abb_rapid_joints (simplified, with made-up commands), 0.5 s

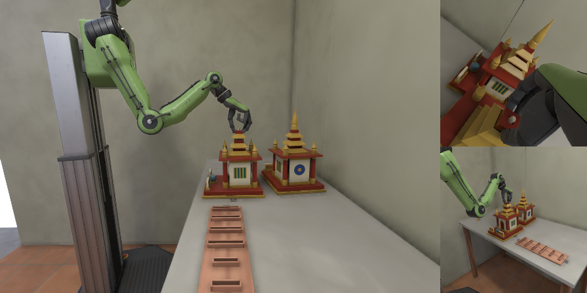R joints 18 7 110 -92 12, 548 -211 262, -1 0 -100, 98 -20 -1, 23, tips 14 25 124, 24 63 125, 6 62 125, -10 43 55. Torso joints 857. Base. Camera 280 -1004 354, 22 96 -19, 97 -23 -3
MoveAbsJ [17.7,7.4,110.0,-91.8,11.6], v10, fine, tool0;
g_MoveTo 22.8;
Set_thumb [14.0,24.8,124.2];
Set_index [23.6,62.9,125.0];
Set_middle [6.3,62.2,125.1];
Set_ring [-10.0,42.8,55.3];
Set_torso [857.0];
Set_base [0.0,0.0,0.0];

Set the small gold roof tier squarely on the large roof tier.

MoveAbsJ [17.0,7.3,109.1,-90.1,11.6], v20, fine, tool0;
g_MoveTo 9.8;
Set_thumb [14.2,23.6,124.2];
Set_index [23.5,63.9,124.9];
Set_middle [6.4,63.1,125.0];
Set_ring [-9.9,42.0,55.8];
